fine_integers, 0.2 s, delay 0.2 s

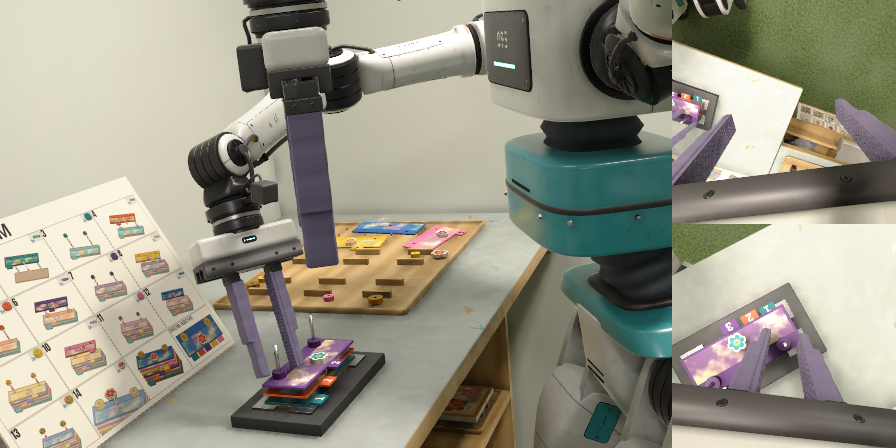R 484 120 64, -16 34 -93, 91 41 0, 34. L 427 397 290, 0 0 -100, 0 100 0, 128. Base. Camera 447 1102 462, -5 -97 -23, -99 8 -11
48385,11956,6410,-15185,-23543,-2921,3423,42655,39708,29001,-9,31413,6,12800,0,0,0

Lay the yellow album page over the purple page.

47762,9091,12118,-15169,-23744,-2856,3423,42643,39706,29013,-10,31412,6,12800,-18,1,4
